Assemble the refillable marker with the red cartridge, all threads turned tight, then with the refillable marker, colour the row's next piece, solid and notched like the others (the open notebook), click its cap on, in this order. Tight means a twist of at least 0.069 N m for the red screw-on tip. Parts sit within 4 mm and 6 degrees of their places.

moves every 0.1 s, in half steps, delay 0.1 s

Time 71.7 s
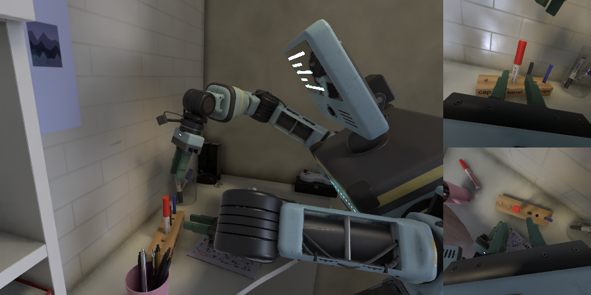C516 R468576423472594483451500587036e537531487 L478606415406501534534502594032e510559337

hold
hold
hold
hold
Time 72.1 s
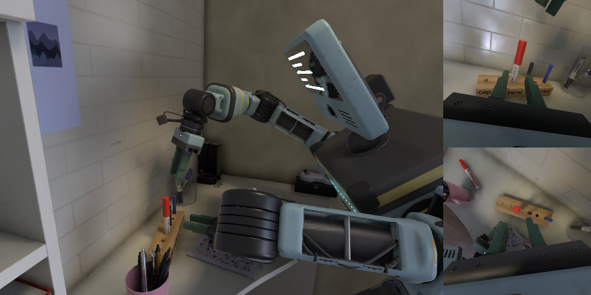C516 R468576423472594483451500587036e537531487 L478606415406501534534502594032e510559337

hold
hold
hold
hold
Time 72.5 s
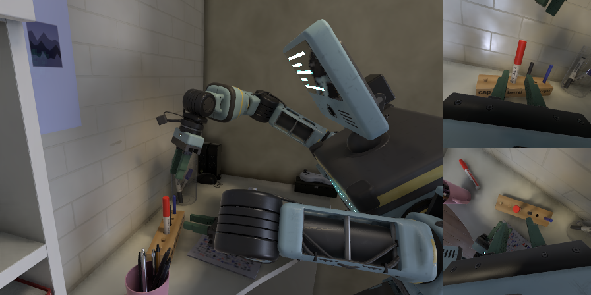C516 R468576423472594483451500587036e537531487 L478606415406501534534502594032e510559337

done
